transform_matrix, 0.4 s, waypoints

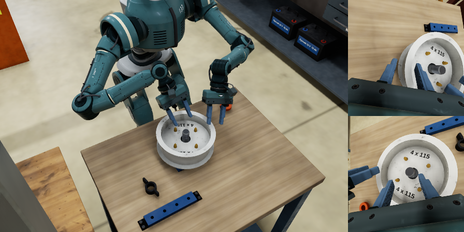R 438 -216 175, 57 5 -82, -15 -98 -16, 57. L 517 -114 151, 37 -42 -83, -49 -84 21, 42. Base. Camera 1050 -805 1137, -50 44 -75, 66 75 0
right matrix: 0.809 -0.151 0.568 0.438 -0.214 -0.976 0.046 -0.216 0.547 -0.158 -0.822 0.175; gripper: 0.057
left matrix: 0.789 -0.494 0.366 0.517 -0.332 -0.843 -0.423 -0.114 0.518 0.212 -0.829 0.151; gripper: 0.042
base: 0.000 0.000 0.000

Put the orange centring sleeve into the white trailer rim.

right matrix: 0.804 0.279 0.525 0.415 0.171 -0.954 0.246 -0.094 0.569 -0.109 -0.815 0.168; gripper: 0.078
left matrix: 0.820 -0.398 0.411 0.555 -0.242 -0.892 -0.381 -0.064 0.519 0.213 -0.828 0.190
